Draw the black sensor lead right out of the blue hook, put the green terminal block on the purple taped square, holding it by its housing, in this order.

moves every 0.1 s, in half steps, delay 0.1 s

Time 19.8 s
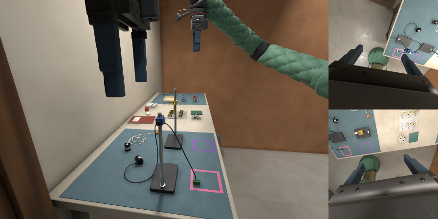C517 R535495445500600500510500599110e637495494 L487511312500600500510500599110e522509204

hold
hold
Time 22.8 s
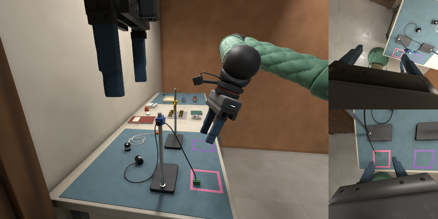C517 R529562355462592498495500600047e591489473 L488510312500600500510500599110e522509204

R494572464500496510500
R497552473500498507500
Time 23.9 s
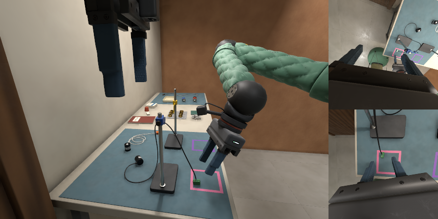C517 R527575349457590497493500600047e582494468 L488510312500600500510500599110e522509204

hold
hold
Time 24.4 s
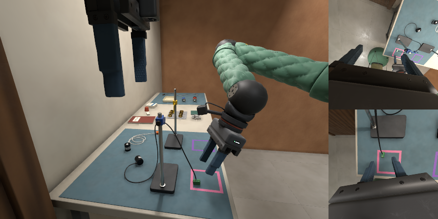C517 R528575349456590498494500600047e582494468 L488510312500600500510500599110e522509204

R496506495500516500500
R495508494500520500500
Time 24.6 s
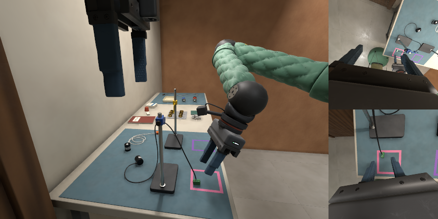C517 R527576349457590500500500600043e580494466 L488510312500600500510500599110e522509204

R495510494500524500500
R494510495500526500496e470500473
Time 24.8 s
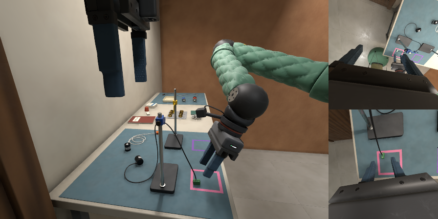C517 R526577348457590504509500600043e577494464 L488510312500600500510500599110e522509204

R495510494500524500500
R495508494502524501500
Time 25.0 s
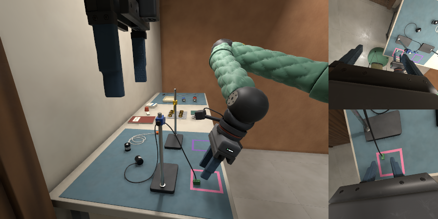C517 R525579348458590508518500598039e574493461 L488510312500600500510500599110e522509204

R496510492502524501500
R495512494500524500493
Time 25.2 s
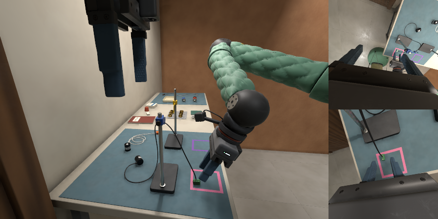C517 R525580347458590512527500596039e571493458 L488510312500600500510500599110e522509204

R491522499500518500500
R486530502500512500497
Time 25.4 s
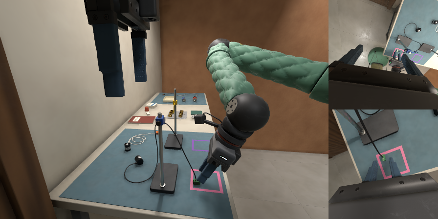C517 R524582347459590515534500594032e569495457 L488510312500600500510500599110e522509204

R488528503
R490522503e489518495
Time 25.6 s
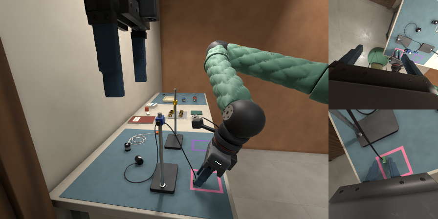C517 R522586348460590516536500593029e567497456 L488510312500600500510500599110e522509204

R496512502e494508495
hold
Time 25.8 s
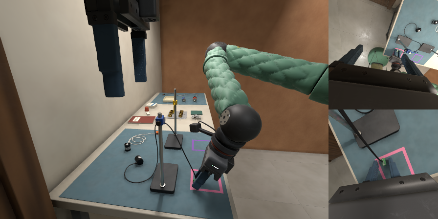C517 R521588348460590516536500593029e567497456 L488510312500600500510500599110e522509204

hold
R501496498500500500471
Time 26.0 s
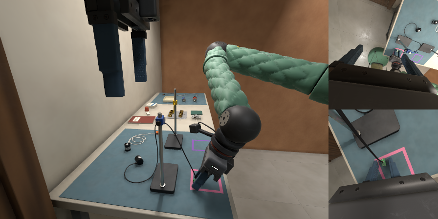C517 R521588348460590516536500593029e567497456 L488510312500600500510500599110e522509204

hold
hold
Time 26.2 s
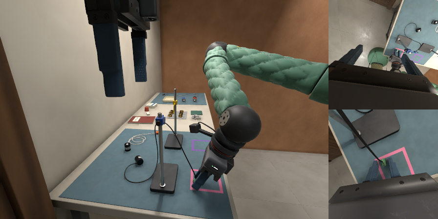C517 R521588348460590516536500593028e567497456 L488510312500600500510500599110e522509204

hold
hold
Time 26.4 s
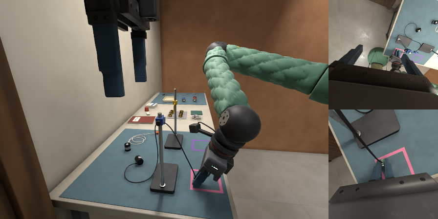C517 R521588348460590516536500593009e567497456 L488510312500600500510500599110e522509204

hold
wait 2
R502484497
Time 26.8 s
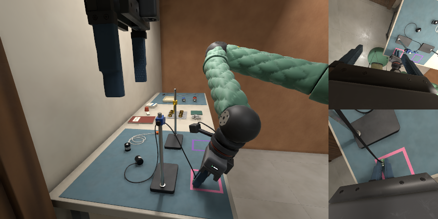C517 R521588348460590516536500593009e567497456 L488510312500600500510500599110e522509204

R501468498
R501446498
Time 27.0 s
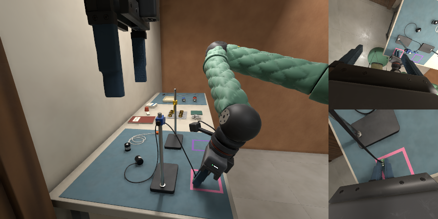C517 R521585348460590516536500593009e568495456 L488510312500600500510500599110e522509204

R500430500500498500500
R494414505e526464509
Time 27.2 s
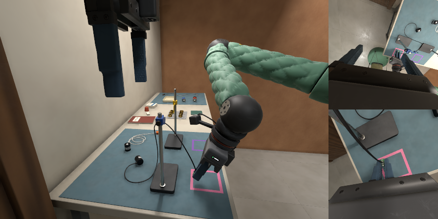C517 R521578348459590515535500594009e570492457 L488510312500600500510500599110e522509204

R489404509500498500500e530460509
R486400509500496500500e530464509
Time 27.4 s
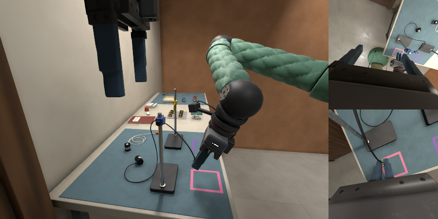C517 R520568349459590515535500594009e574487458 L488510312500600500510500599110e522509204

R485400507502494501500e527468510
R484400508e526470509
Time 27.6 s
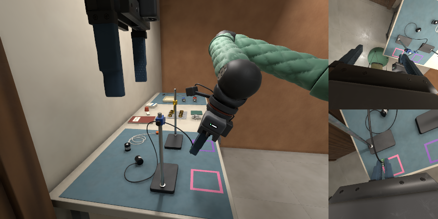C517 R518557350459590514532500595009e578483460 L488510312500600500510500599110e522509204

R486400512500496500500e527474510
R493410527500494500500e536484521
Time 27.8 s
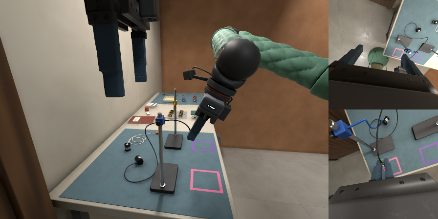C517 R516547352459590514531500595009e582479461 L488510312500600500510500599110e522509204

R500428544500492500500e546498536
R509458563500492500500e553520550
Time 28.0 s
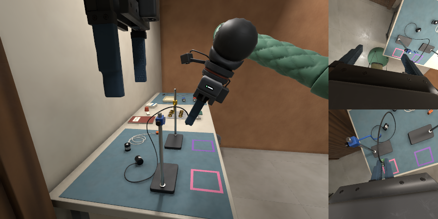C517 R516539356458590512528500596009e588478465 L488510312500600500510500599110e522509204

R517486572500494500500e557534558
R520502571502494501500e555540554
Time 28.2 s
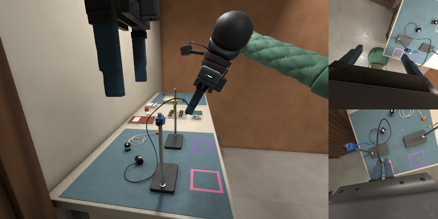C517 R518537364458590511526500597009e595481472 L488510312500600500510500599110e522509204

R519506563502494501500e549538545
R514506545500496500500e535530533
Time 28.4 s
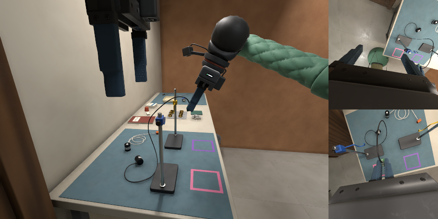C517 R520538371457590510523500597009e601485477 L488510312500600500510500599110e522509204

R510502527
R507500510
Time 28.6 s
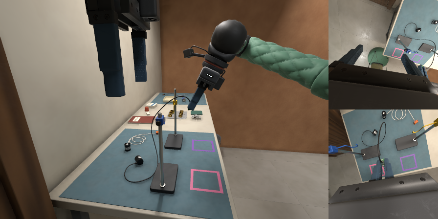C517 R520539375457590509523501597009e604487480 L488510312500600500510500599110e522509203

R504498501
hold
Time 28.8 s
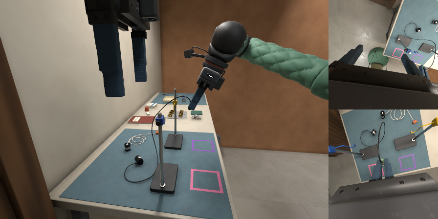C517 R521539375458590510523500597009e605487480 L488510312500600500510500599110e522509203

hold
hold
